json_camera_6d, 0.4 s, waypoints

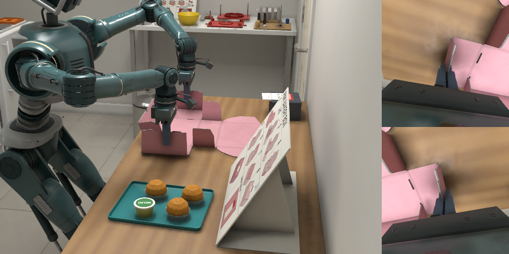R -76 43 1665, 0 94 35, -14 34 -93, 2. L -15 -110 2043, 0 91 41, -14 41 -90, 2. Base. Camera 723, 0 -93 -38
{"right": {"position": [-0.076, 0.043, 1.665], "rotation": [0.990, 0.049, -0.129, -0.138, 0.343, -0.929], "gripper": 0.002}, "left": {"position": [-0.015, -0.110, 2.043], "rotation": [0.990, 0.060, -0.132, -0.144, 0.408, -0.901], "gripper": 0.002}, "base": [0.000, 0.000, 0.000]}

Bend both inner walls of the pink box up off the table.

{"right": {"position": [-0.074, 0.013, 1.669], "rotation": [0.992, 0.051, -0.119, -0.127, 0.237, -0.963], "gripper": 0.000}, "left": {"position": [-0.016, -0.130, 2.020], "rotation": [0.988, 0.055, -0.141, -0.149, 0.510, -0.847], "gripper": 0.000}, "base": [0.000, 0.000, 0.000]}
